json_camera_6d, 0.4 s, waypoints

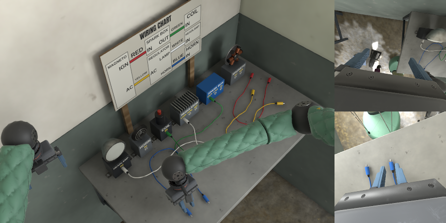R 78 356 1279, 26 78 57, -79 51 -33, 26. L -378 196 1062, 6 61 79, 80 -50 33, 110. Base. Camera 1288, -6 -61 -79
{"right": {"position": [0.078, 0.356, 1.279], "rotation": [0.548, 0.362, -0.754, -0.794, 0.509, -0.333], "gripper": 0.026}, "left": {"position": [-0.378, 0.196, 1.062], "rotation": [-0.602, -0.608, 0.518, 0.796, -0.505, 0.333], "gripper": 0.110}, "base": [0.000, 0.000, 0.000]}

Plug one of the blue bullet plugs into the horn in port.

{"right": {"position": [0.079, 0.383, 1.309], "rotation": [0.547, 0.362, -0.755, -0.795, 0.508, -0.332], "gripper": 0.026}, "left": {"position": [-0.378, 0.196, 1.062], "rotation": [-0.602, -0.607, 0.519, 0.796, -0.505, 0.333], "gripper": 0.110}, "base": [0.000, 0.000, 0.000]}
